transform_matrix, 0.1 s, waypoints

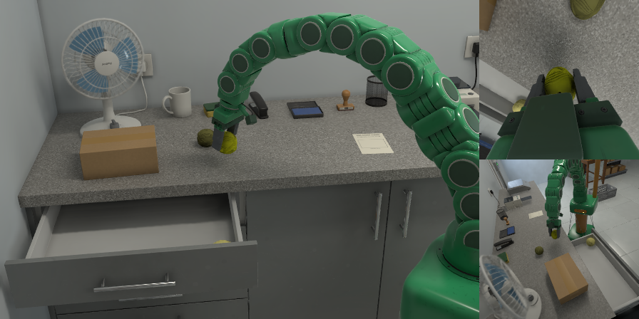R 807 50 987, 26 1 -96, 4 -100 0, 54. Camera -233 1212 1716, 57 -68 -45, -77 -63 -3
matrix: 0.964 0.037 0.265 0.807 0.037 -0.999 0.007 0.050 0.265 0.003 -0.964 0.987; gripper: 0.054

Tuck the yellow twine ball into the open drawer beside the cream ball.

matrix: 0.966 0.040 0.256 0.806 0.038 -0.999 0.010 0.052 0.256 0.000 -0.967 0.990; gripper: 0.050
